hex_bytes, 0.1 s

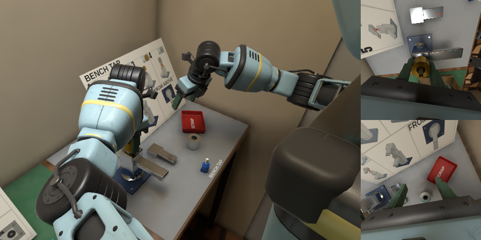R 55 499 730, -24 94 25, 73 0 69, 72. L -98 516 524, 0 100 0, 62 0 -79, 40. Base. Camera 654, 5 62 78, 100 -9 0

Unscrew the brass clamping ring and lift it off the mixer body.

8008008008008008005798008008007FF800699815800800800
